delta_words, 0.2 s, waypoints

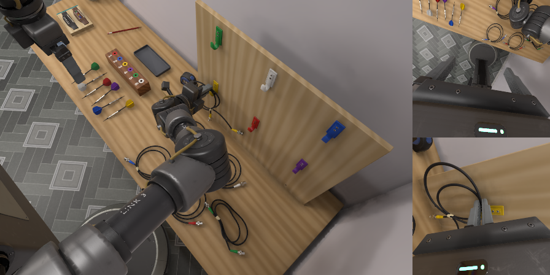R 10 736 556, 61 34 71, 22 -94 26, 5. L -308 426 392, 0 100 0, 73 0 -68, 110. Base. Camera 941, 0 90 44, 100 -1 0

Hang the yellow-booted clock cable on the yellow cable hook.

R down 2 tipaway 0 open 14 L right 0 B500500500
